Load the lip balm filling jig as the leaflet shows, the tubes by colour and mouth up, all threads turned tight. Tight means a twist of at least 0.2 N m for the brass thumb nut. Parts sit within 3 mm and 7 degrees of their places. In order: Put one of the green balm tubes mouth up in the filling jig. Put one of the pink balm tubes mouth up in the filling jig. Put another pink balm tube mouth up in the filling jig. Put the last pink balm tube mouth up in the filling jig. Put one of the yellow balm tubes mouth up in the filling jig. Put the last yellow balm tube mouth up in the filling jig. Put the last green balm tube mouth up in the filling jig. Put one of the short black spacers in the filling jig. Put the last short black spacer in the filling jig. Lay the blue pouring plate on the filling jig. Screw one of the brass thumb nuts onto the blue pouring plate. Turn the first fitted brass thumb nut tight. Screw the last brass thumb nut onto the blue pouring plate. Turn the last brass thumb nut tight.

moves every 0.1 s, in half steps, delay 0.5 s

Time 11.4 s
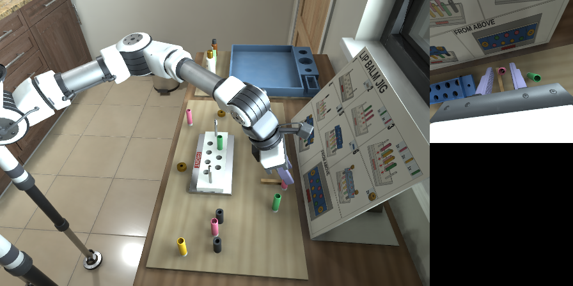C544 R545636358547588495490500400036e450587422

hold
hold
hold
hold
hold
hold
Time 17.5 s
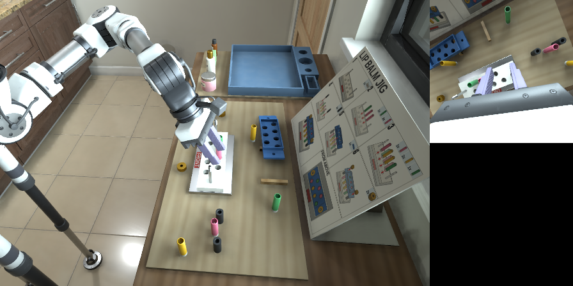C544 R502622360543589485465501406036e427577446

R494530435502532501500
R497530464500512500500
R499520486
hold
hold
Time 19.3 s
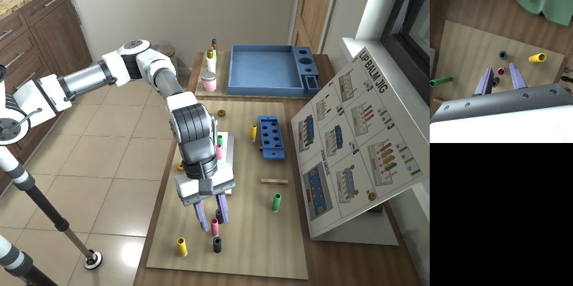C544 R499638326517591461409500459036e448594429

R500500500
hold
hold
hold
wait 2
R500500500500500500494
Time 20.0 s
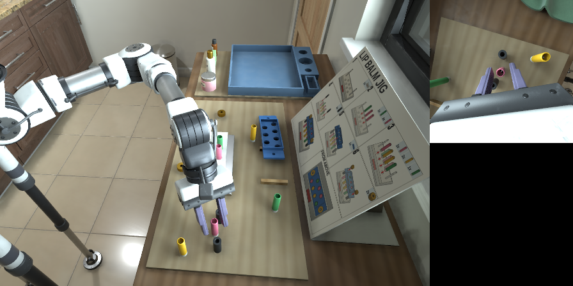C544 R499640326517591461409500459036e448596429

R500500500500500500504
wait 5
R500480502
R501456504500498500500
R503428512500482500500
R503412522500464500500
R505410546500444500500
R507418568500432500500
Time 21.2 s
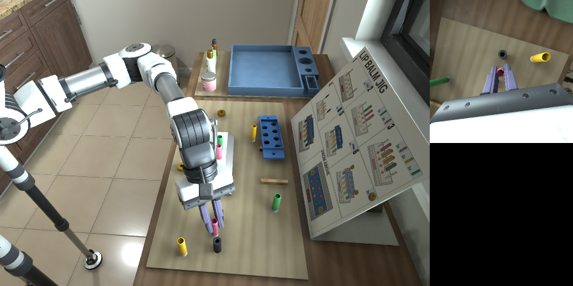C544 R499640326517591461409500459015e448596429

R508442591500426500500
R508466605500424500500
R506488614500422502500
R504502616500426502500
R502524609500440500500
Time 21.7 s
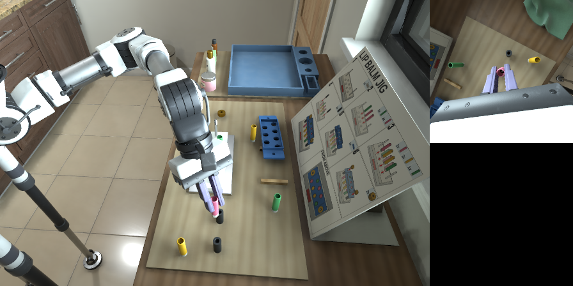C544 R499622331526590466421500438015e444583431

R503542594502458500500
R502558559e480526528
R500562525500494500500
R499554504
R500540500
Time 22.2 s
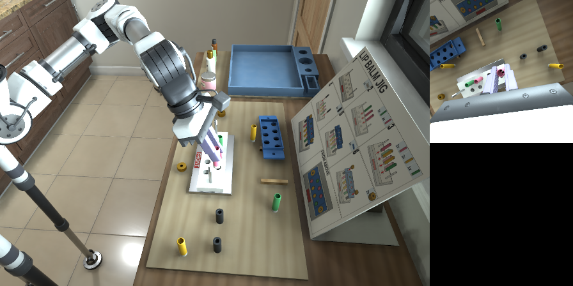C544 R501613358541591490478499402015e430570441

R500526498
R500518498
R500512500
R500508500
hold
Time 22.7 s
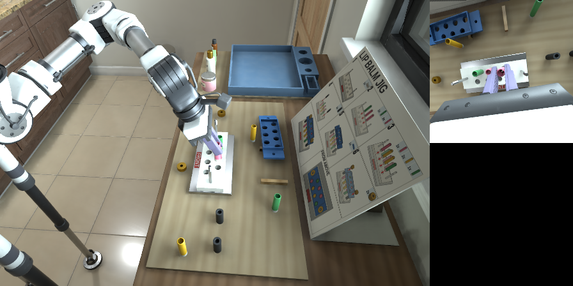C544 R502627372543590498497500400015e425575447

hold
hold
hold
hold
R500502500
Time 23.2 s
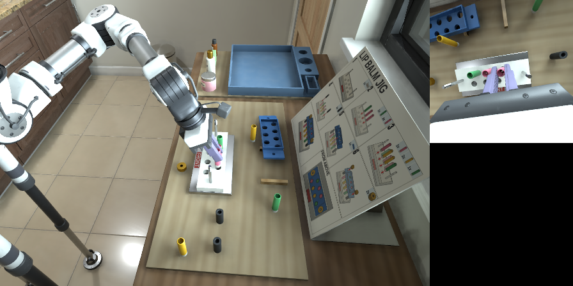C544 R502632372543590498497500400015e426577448

R500506500
R500510500
R500510500
R500510500
R500510500
R500508500
R500508500
R500510500
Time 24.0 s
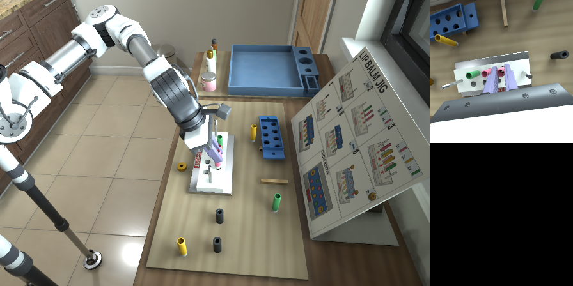C544 R502633372543590498497500400015e426578448

R500510500
R500508500500500500510
R500504500500500500508
hold
hold
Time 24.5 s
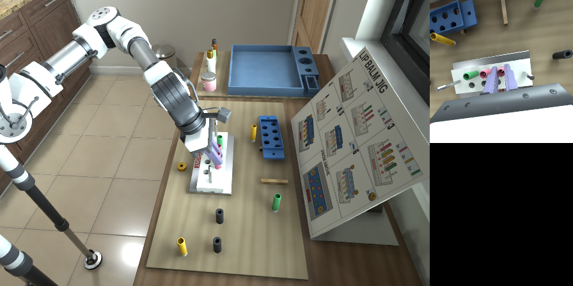C544 R502635372543590498497500400015e426579448

hold
hold
hold
hold
R500482500
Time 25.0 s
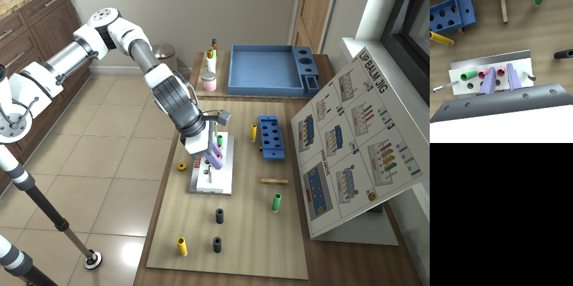C544 R502637372543590498497500400025e426580448

R500462500500500500513
R500444500
R500438506
R486446534500496502500
R469464567500490502500
R460482588500482502500
R456494598500474502500
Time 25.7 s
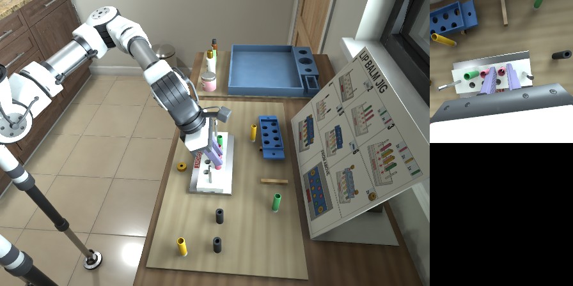C544 R502633372543590498497500400023e426578448

R457498599500470502500
R454500598500468502500
R454504598500468502500
R456508598499468502500
R457514593499472502500
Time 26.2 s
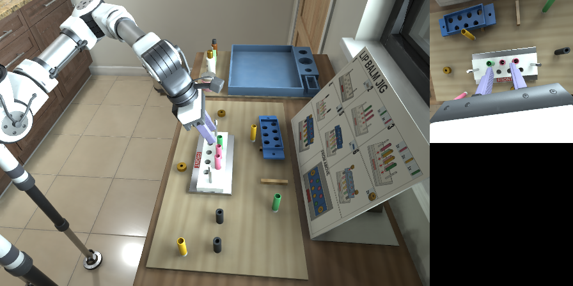C544 R497622384542591501504500400036e415573453

R462520586500478502500
R472528561
R484532535500496502500
R493522514
hold
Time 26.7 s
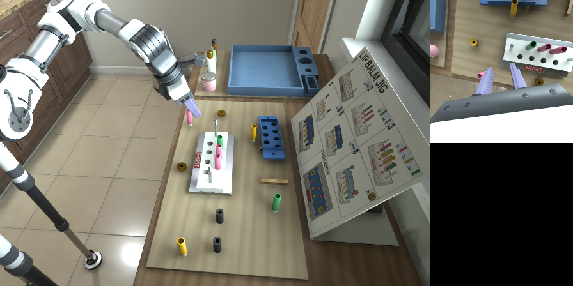C544 R486622410539591512531500405036e394573462

hold
hold
hold
R500516502
R501532504
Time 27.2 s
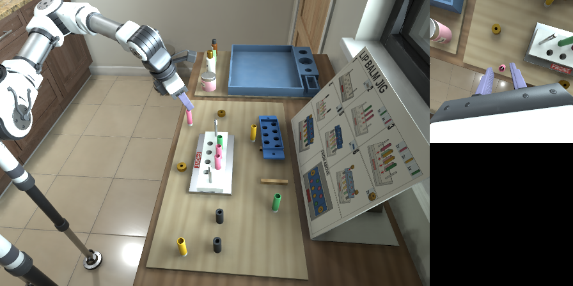C544 R479629424536592516541500409036e383576465

R503542503
R502542501
R500536500
R500526498
R500514498
hold
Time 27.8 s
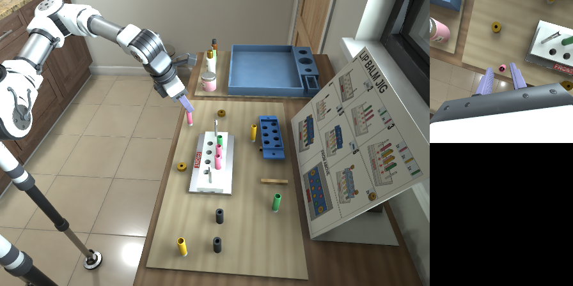C544 R479632424536592517541500409036e383578465

hold
R500500500500500500475
hold
hold
hold
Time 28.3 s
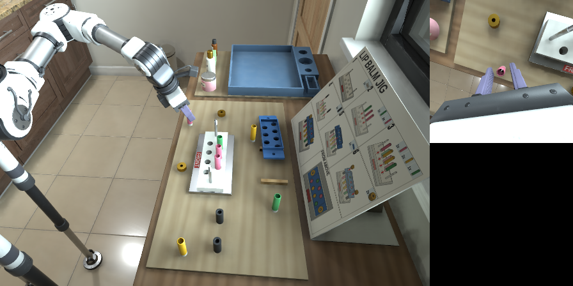C544 R480640424536592516541500409036e384581466

hold
hold
R500500502500500500494
R500500502500500500504
R500500500
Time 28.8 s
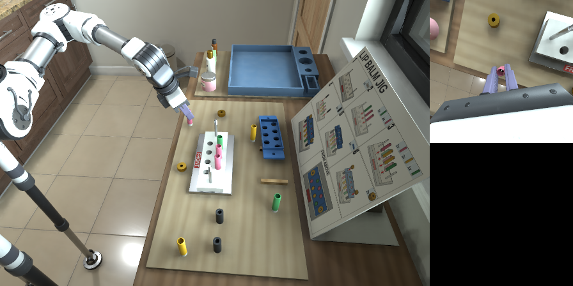C544 R480640424536592516541500409015e384581466

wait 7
R500482500
R501460498500502500500
R506438492500508500500e501480496
R514424480500514500500e511478493
R525424461500522500500
R536438439500526500500
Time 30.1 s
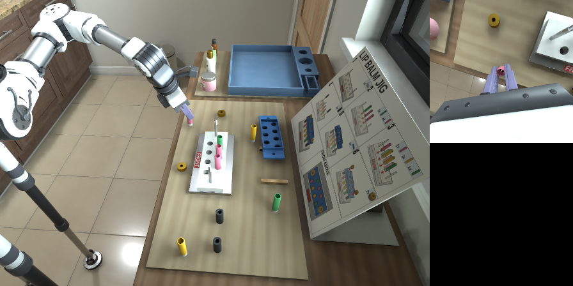C544 R480640424536592516541500409015e384581466

R547462424500528500500
R551488415500530500500
R551510415500526500500
R545524423500520500500
R530536447500512500500
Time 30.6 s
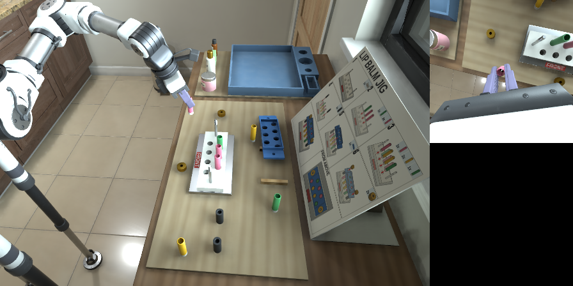C544 R482624420537592513532500405015e386576464

R516542473
R506538490
R501530496
R500520498
R500514500
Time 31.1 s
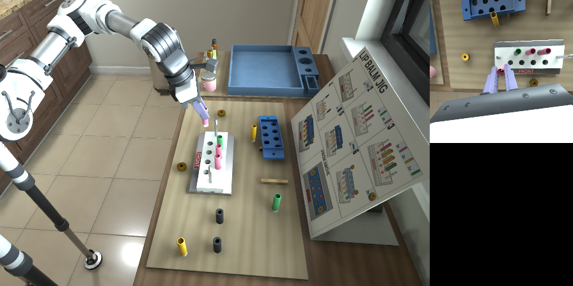C544 R495622399539592504509501400015e406574458

R500510500
R500508500
hold
hold
hold
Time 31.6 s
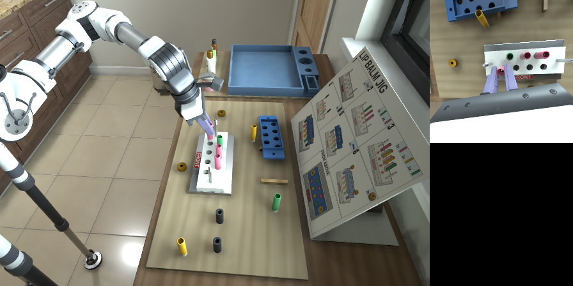C544 R497630395539592503507501400015e410577457

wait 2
R498502500
R498506500
R498508500
R498510500
R498510500
R500508500
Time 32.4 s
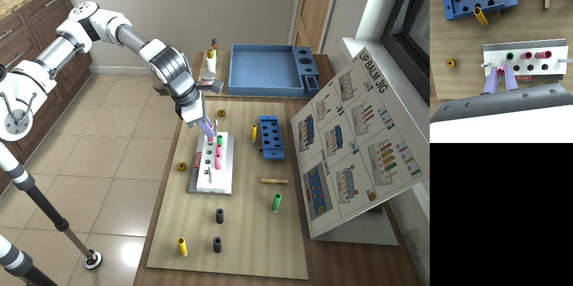C544 R497632395539592503507501400015e410578458

R500508500
R500510500
R500510500
R500510500
R500508500500500500510
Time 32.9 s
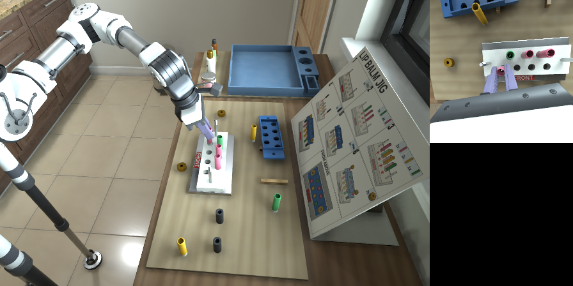C544 R496634395539592503507500400015e410579458

R500504500500500500508
hold
hold
hold
hold
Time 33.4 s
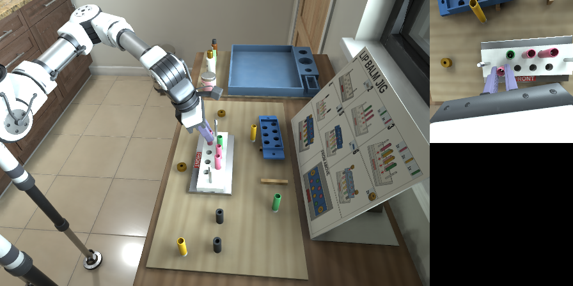C544 R496637395539592503507501400015e410580458

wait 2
R500482500
R500460500500500500513
R500440500
R504430501
R520420505500498498500
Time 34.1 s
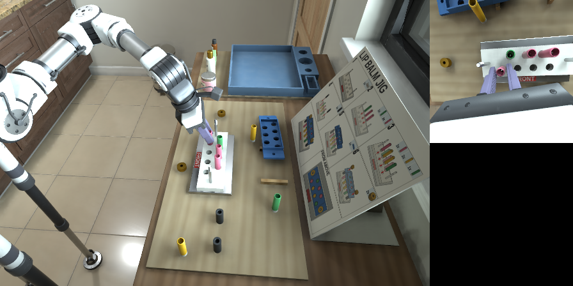C544 R496637395539592503507501400023e410580458

R540416513500496498500
R568436518499494496500
R591466525501492496500
R602498528502492493500
R600520529502492493500
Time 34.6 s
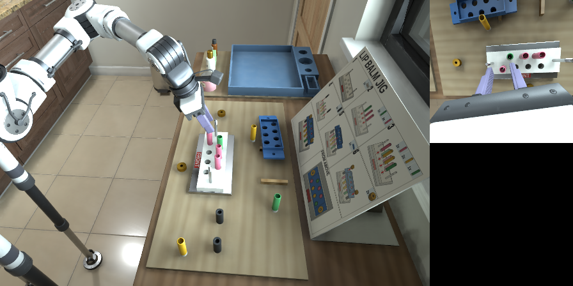C544 R497624395539592503507500400036e409575457

R582550523500492494500
R560572516501492496500
R531574509
R511556503
R502532500
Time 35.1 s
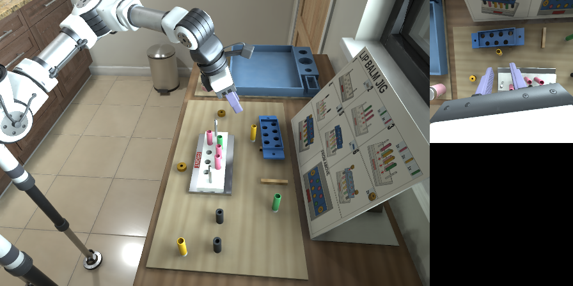C544 R518613401542590506513500401036e418571451

R500512500500500498500
hold
hold
hold
R504524499
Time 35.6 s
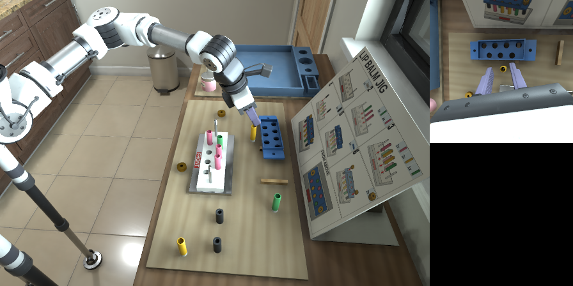C544 R528628403544589508517500402036e426579448

R506548499500500498500
R504558499
R500548500
R500526500
R500508498
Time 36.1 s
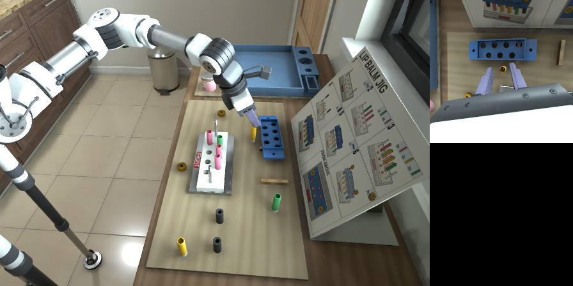C544 R528629403545589508518500402036e426580448

hold
R500500500500500500475
hold
hold
hold
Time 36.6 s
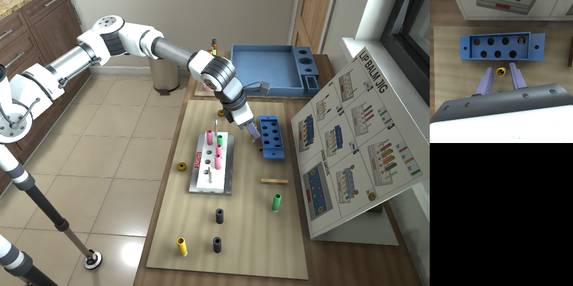C544 R529640403545589508518500402036e427585449

hold
hold
hold
R500502500500500500494
R500502500500500500504
hold
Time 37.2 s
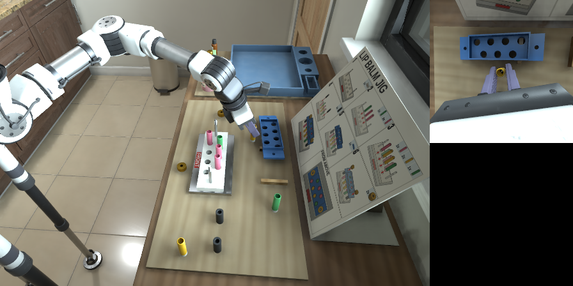C544 R529640403545589508518500402015e427585449

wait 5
R498478500
R496454499
R490424494500504500500
R479408489500508500500
R457410478500512500500
R435424465500514500500e464468513
R416454453500514500500
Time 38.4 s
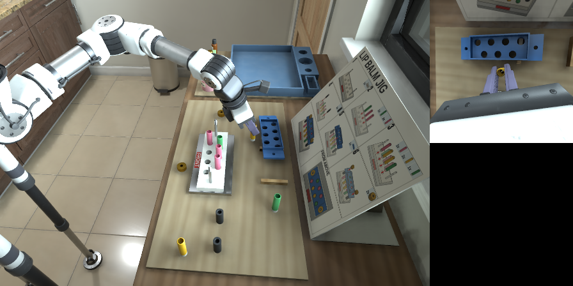C544 R529637403545589508518500402015e427584449

R406482447500514500500
R402506446500512500500
R407522449500510502500
R435546465499506502500
R467564482
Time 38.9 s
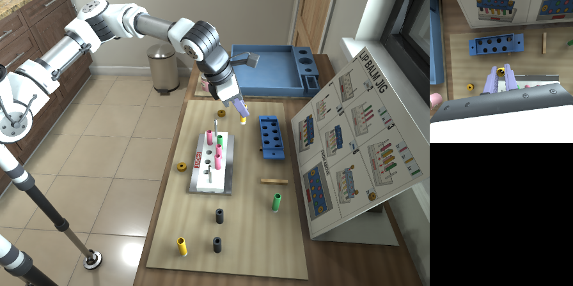C544 R518616397547588504508500400015e421575450

R488562493
R497544497
R500528498
R500520500
R500514500
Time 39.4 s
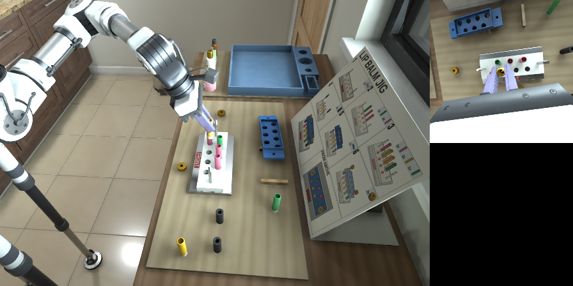C544 R497622386547589500500500400015e411573455

R500510500
hold
hold
hold
hold
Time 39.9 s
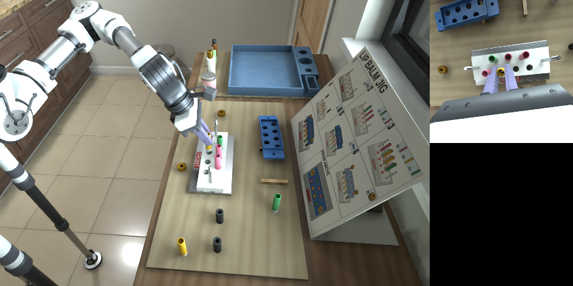C544 R496631386546589500500500400015e412577456

hold
R500502500
R500506502
R499510502502500501500
R499510502
R500510500
R502510500
R500510500
R500510500
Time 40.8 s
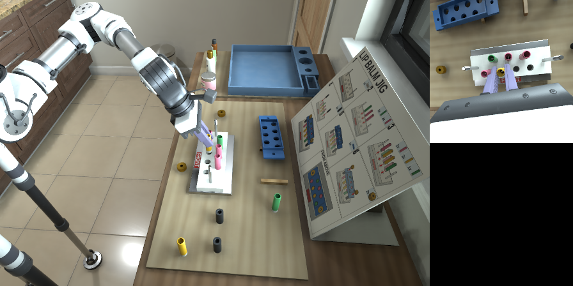C544 R496633386546589500500500400015e412578457

R500510500
R500510500
R500506500500500500510
R500502500500500500508
hold
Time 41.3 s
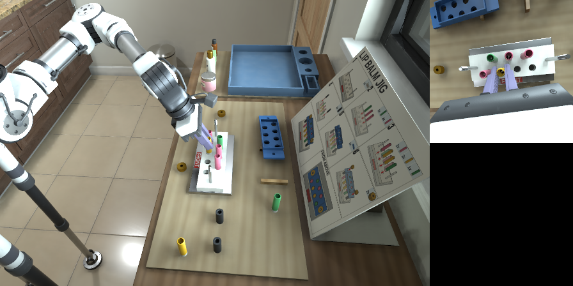C544 R496635386546589501500501400015e413579456

hold
hold
hold
hold
hold
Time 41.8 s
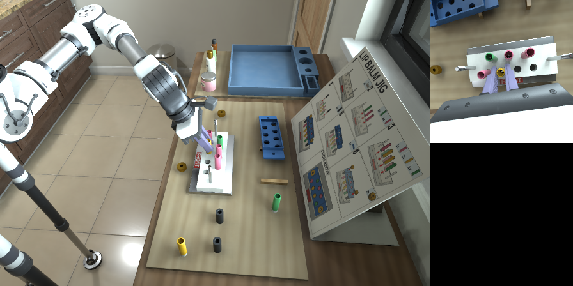C544 R496637386546589501500501400023e413580457

R500482500
R500462500500500500513
R500442500
R499434494
R494444460500504500500
R486464421500508500500
R482484397500516502500
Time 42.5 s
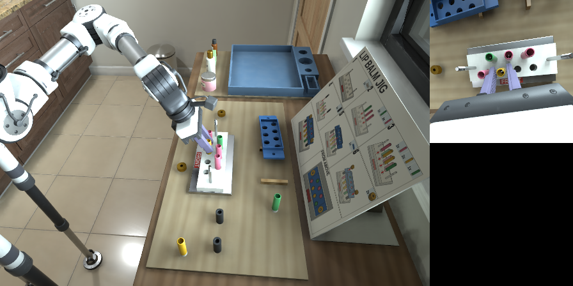C544 R496636386546589501500501400023e413579456

R479496392500524502500
R479500390499528502500
R479500390499528504500
R479500390501528504500
R479502390501528504500
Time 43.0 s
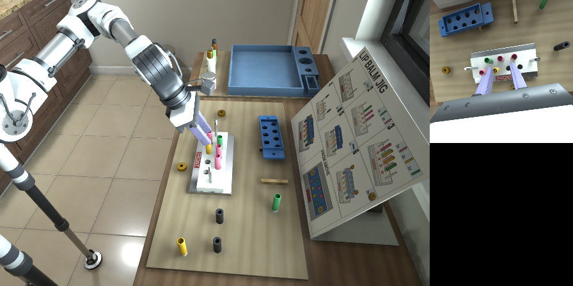C544 R495622378546589499497500400036e416572452

R479504392500530502500
R479506392499528502500
R478514396499524502500
R480522404500518502500
R487528431
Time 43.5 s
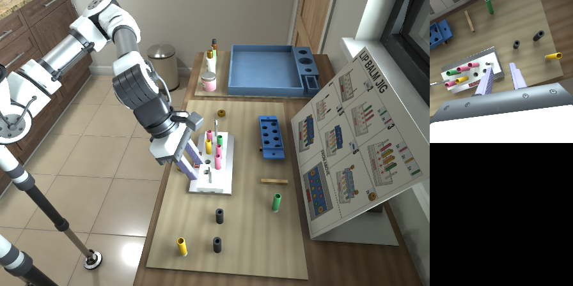C544 R489622349542590489474501403036e431569440

R492530459
R496520483
hold
hold
hold
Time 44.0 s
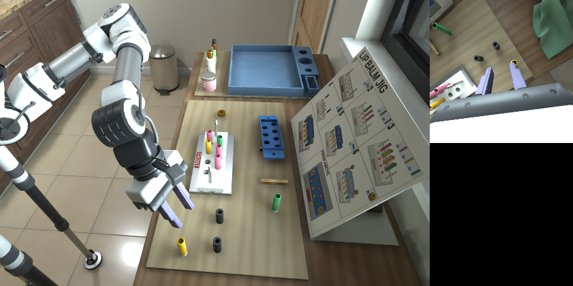C544 R483625321536591481453500412036e445569422

hold
R501524498
R501548496
R501556496
R500546498
R500526500498502500500
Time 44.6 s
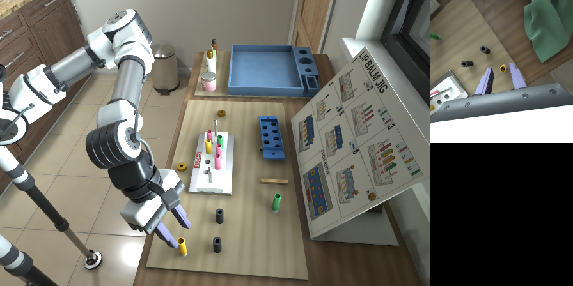C544 R482629316536591481452500412036e448570417

hold
R500500502500500500500
R500500500500500500475
hold
hold
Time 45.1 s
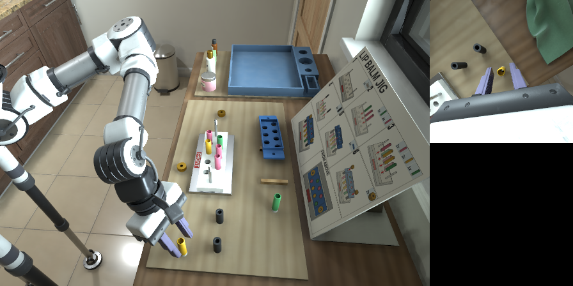C544 R482639315536591481452500412036e451574416

hold
hold
hold
hold
R500500500500500500495
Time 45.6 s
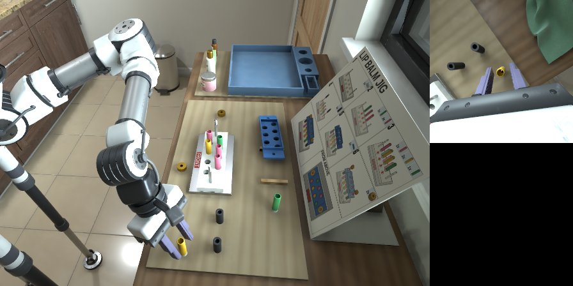C544 R482640315536591480452500412032e451575416

R500500500500500500504
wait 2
R500480500
R501456504500498500500
R504430517502494500500
R506418532500490500500e483488523
R512420555500482500500e481508540
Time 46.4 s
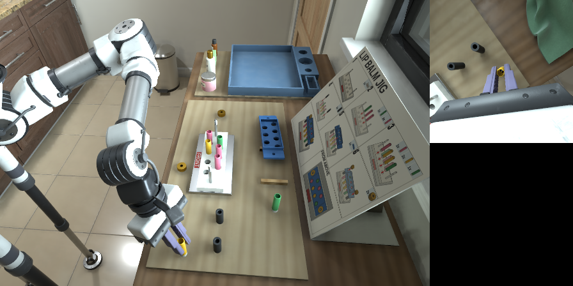C544 R482640315536591480452500412014e451575417

R518432578500476500500e469502551
R520452596500474500500
R522468604500472500500
R521486608500472502500
R521496608502472501500
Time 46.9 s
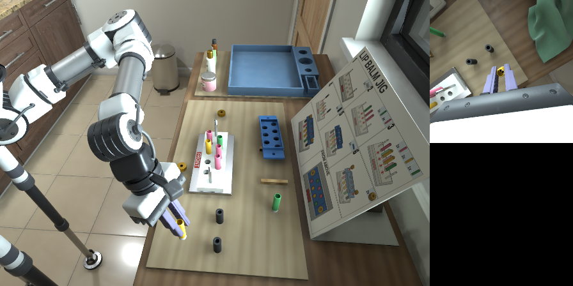C544 R483625320537591482456499410014e448571419

R521504610502472500500
R521510610500474500500
R520522606500478500500
R520534598500482500500
R514546571500488500500
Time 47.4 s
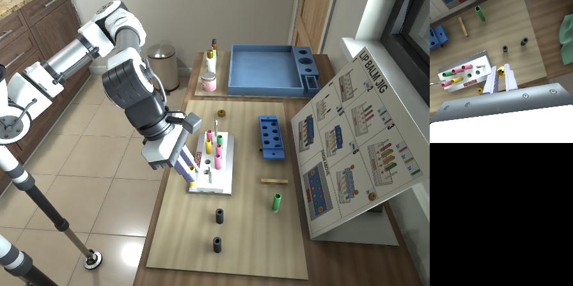C544 R488615346540591491479499402014e437571435

R509552543
R502546518502498500500
R501536506
R500526498
R500518498
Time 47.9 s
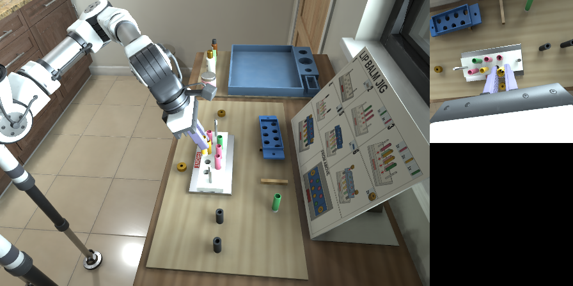C544 R494621373541591499500499400014e423575449

R500512500
R500508500
hold
hold
hold
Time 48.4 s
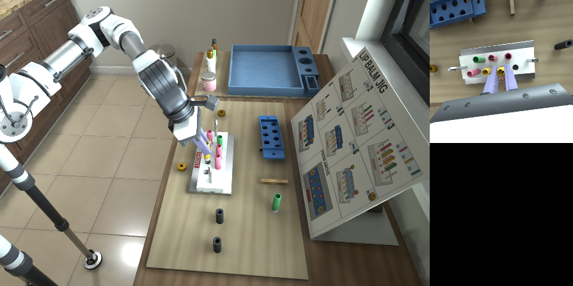C544 R495631376541591500501500400014e421580452

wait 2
R500502502
R501506504
R501508504
R500508500
R500508500
R500510500
R500510500
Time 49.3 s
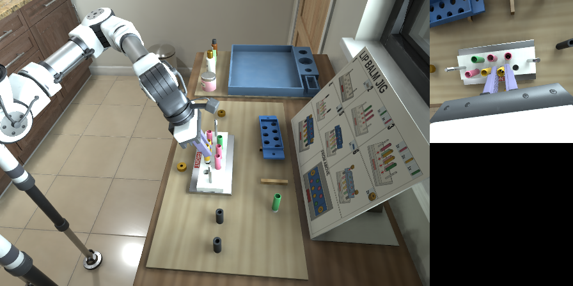C544 R495632377541591500501500400014e421581452

R500510500
R500510500
R500510500
R500506500502500500510
R500502500502500500508
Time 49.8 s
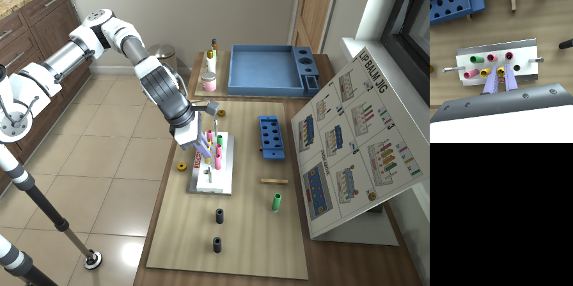C544 R495634377541591500501500400014e421582453

R500500500500500500500
hold
R500500500
hold
hold
